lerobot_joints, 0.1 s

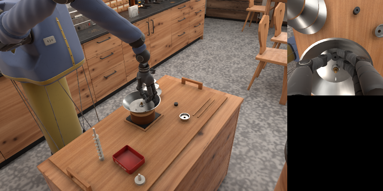R joints 118 2 -135 104 -42 17 -158, 707 79 133, 1 0 -100, 97 -24 1, 13, tips 0 -21 176, 15 15 178, -15 14 178. Torso joints 716. Base. Camera 1296 -820 863, -47 69 -55, 85 52 -8
{"j1.pos": 117.7, "j2.pos": 1.8, "j3.pos": -134.8, "j4.pos": 103.6, "j5.pos": -42.2, "j6.pos": 17.2, "j7.pos": -158.0, "grip.pos": 9, "thumb_x.pos": 0.0, "thumb_y.pos": -21.2, "thumb_z.pos": 176.3, "index_x.pos": 15.2, "index_y.pos": 14.5, "index_z.pos": 178.1, "middle_x.pos": -15.2, "middle_y.pos": 14.4, "middle_z.pos": 177.9, "t1.pos": 715.6, "forward.pos": 0.0, "left.pos": 0.0, "turn_left.pos": 0.0}

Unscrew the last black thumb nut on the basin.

{"j1.pos": 117.6, "j2.pos": 2.0, "j3.pos": -134.5, "j4.pos": 103.5, "j5.pos": -42.6, "j6.pos": 17.3, "j7.pos": -156.2, "grip.pos": 0, "thumb_x.pos": 0.0, "thumb_y.pos": -18.2, "thumb_z.pos": 175.3, "index_x.pos": 15.2, "index_y.pos": 11.5, "index_z.pos": 177.1, "middle_x.pos": -15.2, "middle_y.pos": 12.4, "middle_z.pos": 176.9, "t1.pos": 715.7, "forward.pos": 0.0, "left.pos": 0.0, "turn_left.pos": 0.0}
